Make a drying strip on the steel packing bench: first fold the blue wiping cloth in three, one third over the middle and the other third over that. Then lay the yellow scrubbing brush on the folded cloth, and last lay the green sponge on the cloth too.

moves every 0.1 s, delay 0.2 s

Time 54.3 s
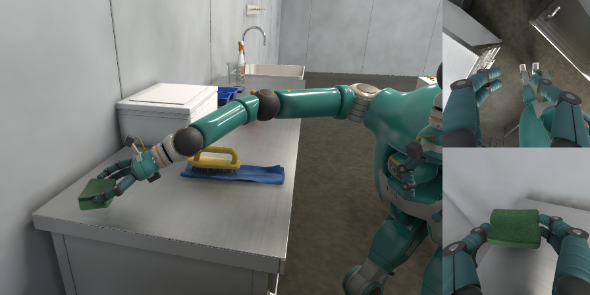C523 R428597423412544484482500598078t500448645i512543647m488544646e531562487 L593581377500600500466500594050t500534645i512467647m488468646e644542326

R533465514503490496500
R541474517502487496500e505474555 Le500500500
R547485519502485496500e509479557
R550492520502485496500
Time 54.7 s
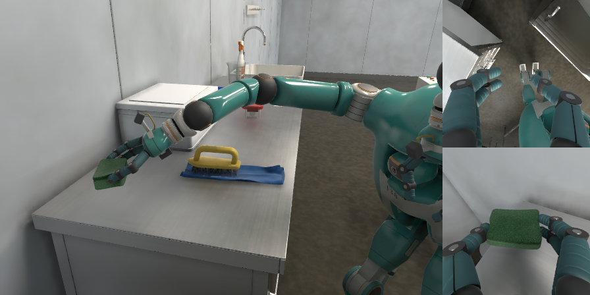C523 R437584427416549477473498596078t500448645i512543647m488544646e530553500 L593581377500600500466500594050t500534645i512467647m488468646e644542326

R550495520502486496500
R550495520501486496500
R551496520501485496500
R550497520502485496500
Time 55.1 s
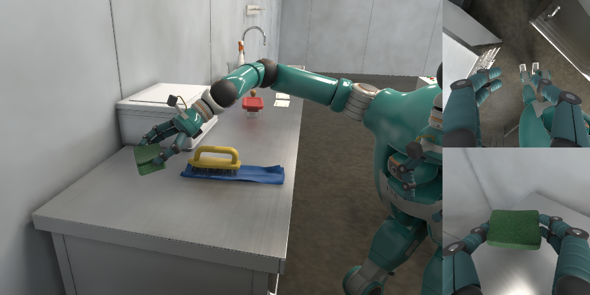C523 R458580435425554462453497588078t500448645i512543647m488544646e535547524 L593581377500600500466500594050t500534645i512467647m488468646e644542326

R550498519502486496500
R550499519501485496500
R549500521501485497500
R549501521499484499500
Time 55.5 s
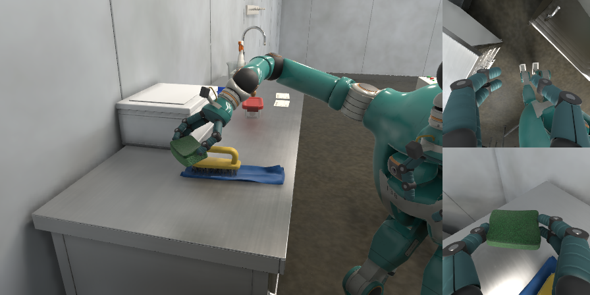C523 R480578443438559448435499576078t500448645i512543647m488544646e545544543 L593581377500600500466500594050t500534645i512467647m488468646e644542326

R549503521496483501500
R549504522495482502500
R549505522495482502500e544505532
R548507522496483501500e544510530
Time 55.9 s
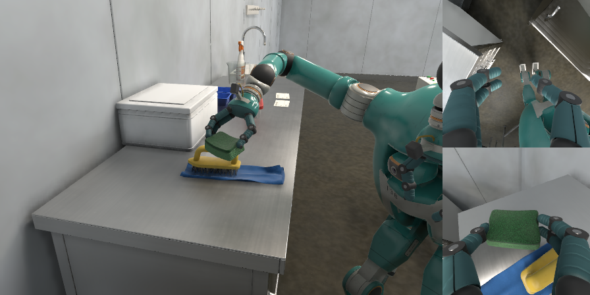C523 R503579452453558434419501559078t500448645i512543647m488543646e560544560 L593581377500600500466500594050t500534645i512467647m488468646e644542326

R546508521495483501500e543515526
R539515521495483502500e539520522
R530524519495485503500e531525516
R515533515495489502500
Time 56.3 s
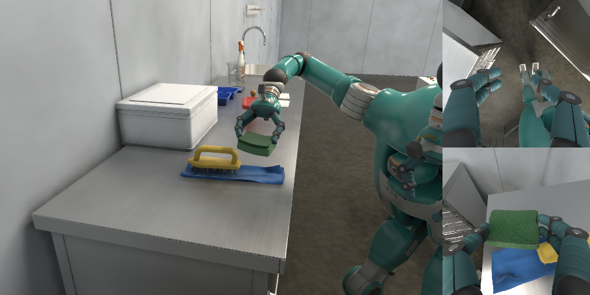C523 R525581462470552420407502536078t500448645i512543647m488543646e579548573 L593581377500600500466500594050t500534645i512467647m488468646e644542326

R502538511496493501500
R496535508498495501500
R495530506499497502500
R497523503500498501500
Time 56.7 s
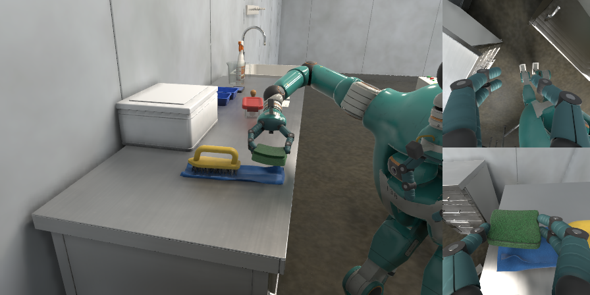C523 R533594468484545412402501519078t500448645i512543647m488543646e588558578 L593581377500600500466500594050t500534645i512467647m488468646e644542326

R499517502
R500510501
R500503500
hold
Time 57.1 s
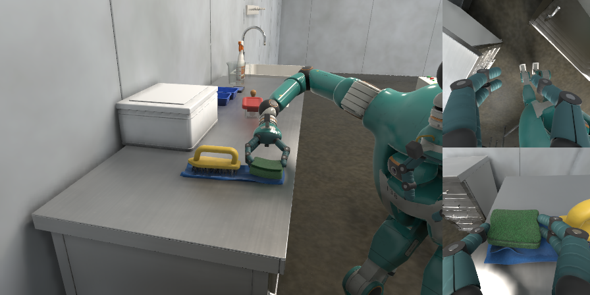C523 R532605470486544411401500515078t500448645i512543647m488543646e587562578 L593581377500600500466500594050t500534645i512467647m488468646e644542326

hold
R499501500t500502500i500501500m500498500
Rt500498501i500506501m500505501
R499501500t500495500i500512500m500512500
Rt500494501i500513500m500513500
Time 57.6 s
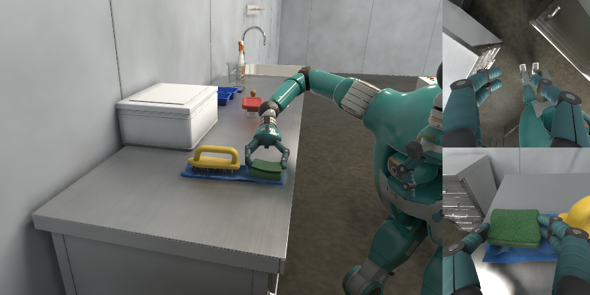C523 R532606470486544411401500515079t500448645i512543647m488544646e586562578 L593581377500600500466500594050t500534645i512467647m488468646e644542326

R500500500t500495500i500509499m500510499
Rt500498500m500505500
Rm500501500
R500498501
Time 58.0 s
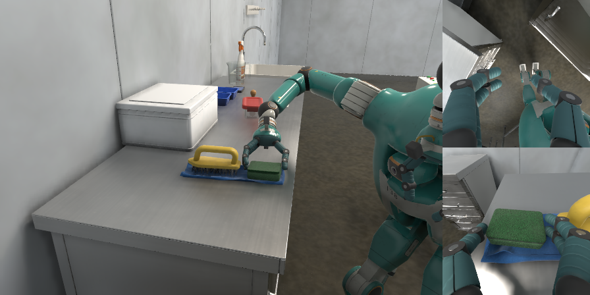C523 R532606470486544411401500515098t500441646i512557647m488557647e586562578 L593581377500600500466500594050t500534645i512467647m488468646e644542326

R501491504501500500500
R502482507503500500500
R502476508504500499500
R502474509505500499500
